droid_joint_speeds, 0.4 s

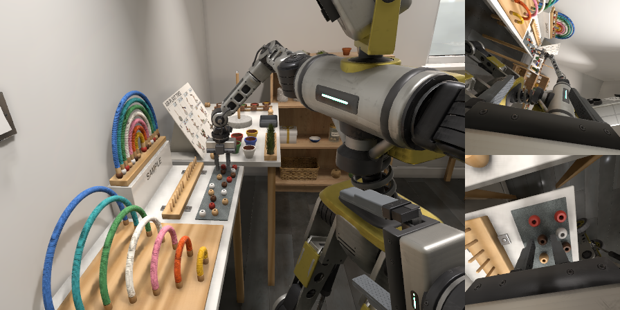R joints 74 110 -121 96 -88 44 -78, 149 -585 33, 0 0 -100, -88 48 0, 31. L joints 118 108 -124 125 -25 76 -172, 249 233 329, -9 -96 -25, 6 -26 96, 110. Torso joints 442. Base. Camera 488 456 587, -31 -85 -42, -93 37 -5

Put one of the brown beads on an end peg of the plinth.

[0.00, -0.08, -0.09, -0.07, 0.04, -0.10, -0.01, 0.72, 0.00, 0.00, 0.00, 0.00, 0.00, 0.00, 0.00, 0.00, 0.000, 0.000, 0.000, 0.000]
